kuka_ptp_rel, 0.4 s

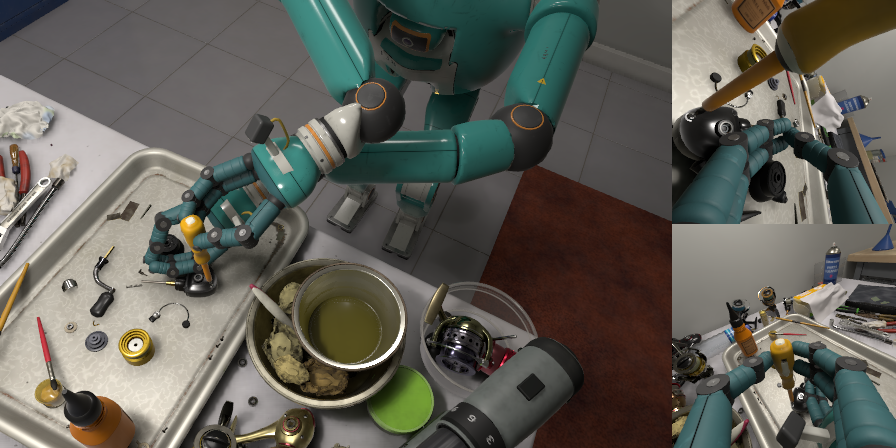R joints 148 18 -112 50 -120 81 15, 786 -23 898, 78 -49 -38, -56 -83 -8, 17, tips 0 -18 145, 12 15 146, -12 16 146. L joints 117 34 -76 69 -155 34 35, 799 -98 782, 81 -46 -35, 1 -60 80, 0, tips 0 7 145, 12 -1 145, -12 -2 146. Torso joints 230. Camera 1026 223 1375, -55 -20 -81, -46 88 9

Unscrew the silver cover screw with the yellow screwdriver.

R: PTP_REL {A1 -0.26, A2 -0.10, A3 -0.09, A4 0.11, A5 -0.15, A6 -0.03, A7 0.36}
R: GRIP(1.7)
